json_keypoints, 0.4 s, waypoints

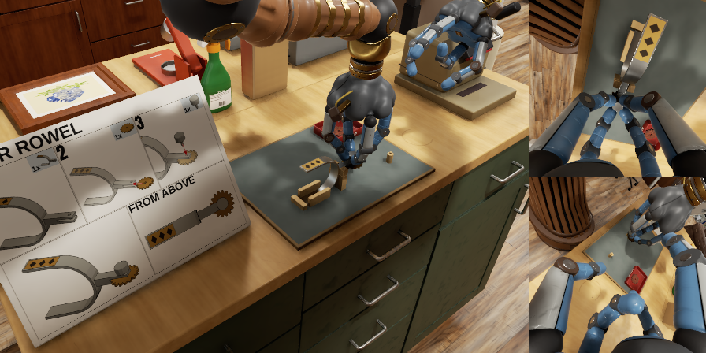R 594 -386 1074, -13 71 -70, 98 18 0, 65, tips 0 -42 179, 109 0 179, 0 42 179, 26 0 113. L 552 -149 980, 0 0 -100, 36 93 0, 15, tips 0 17 179, 17 0 179, 0 -17 179, -17 0 178. Camera -65 438 1572, 67 -41 -62, -51 -86 0
{"right": {"points": [609.1, -470.6, 1157.5, 552.2, -393.4, 1073.9, 635.4, -378.4, 1073.8], "thumb": [0.0, -42.4, 178.7], "index": [109.5, 0.0, 179.0], "middle": [0.5, 41.7, 179.1], "ring": [25.8, 0.0, 113.0]}, "left": {"points": [551.2, -149.3, 1100.1, 557.9, -132.8, 980.2, 545.4, -165.3, 980.1], "thumb": [0.0, 17.5, 178.7], "index": [17.3, -0.4, 178.7], "middle": [-0.3, -16.9, 178.6], "ring": [-17.1, 0.2, 178.2]}}

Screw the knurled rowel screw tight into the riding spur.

{"right": {"points": [609.1, -470.6, 1157.4, 552.2, -393.4, 1073.8, 635.6, -378.4, 1073.8], "thumb": [0.0, -42.8, 179.1], "index": [109.4, 0.0, 179.0], "middle": [0.5, 42.0, 179.2], "ring": [25.8, 0.0, 113.5]}, "left": {"points": [552.0, -149.0, 1100.1, 561.1, -144.6, 980.1, 542.4, -152.1, 980.1], "thumb": [0.0, 6.7, 173.0], "index": [0.4, 1.9, 168.9], "middle": [2.7, 0.1, 169.6], "ring": [-2.1, -1.8, 170.2]}}
